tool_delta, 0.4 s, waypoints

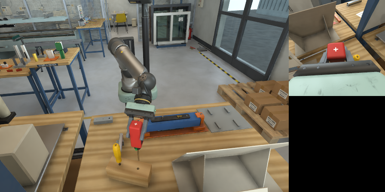R -50 446 420, -22 58 -79, -97 -1 26, 42. Base. Camera 716, -2 54 84, 100 4 0

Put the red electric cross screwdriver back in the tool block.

R498500522500501500460 B500500500
